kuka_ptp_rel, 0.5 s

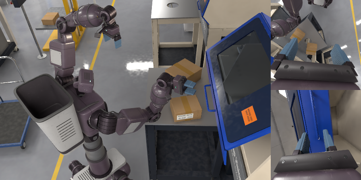R joints 58 7 30 122 114 72 -91, 475 -498 549, 26 -96 9, 7 -7 -100, 40. L joints 158 44 -96 78 -23 106 -110, 317 -31 708, 0 0 -100, 0 100 0, 94. Torso joints 351. Camera -342 -1117 1500, 43 59 -68, 76 -64 -8

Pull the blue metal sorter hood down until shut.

R: PTP_REL {A1 0.17, A2 2.27, A3 2.21, A4 -2.70, A5 2.19, A6 -1.43, A7 0.94}
L: PTP_REL {A1 -0.01, A2 -0.07, A3 0.00, A4 -0.07, A5 0.00, A6 0.01, A7 0.00}
